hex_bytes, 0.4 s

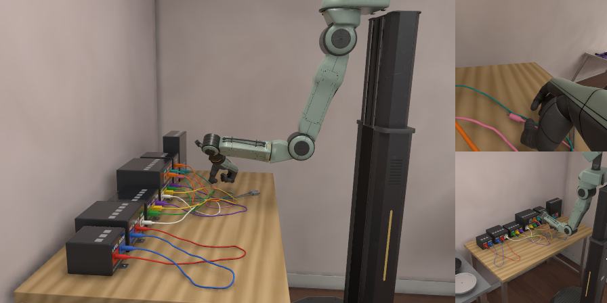R -31 485 1650, -25 91 32, 79 0 62, 11, tips 22 35 129, 24 77 131, 8 52 90, -14 48 80. Base. Camera 525, 0 20 98, 100 -1 0

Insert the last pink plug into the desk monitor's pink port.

8768288B1800800800FA580082D7FD8017E17FD80180C8058007F77F7800800800
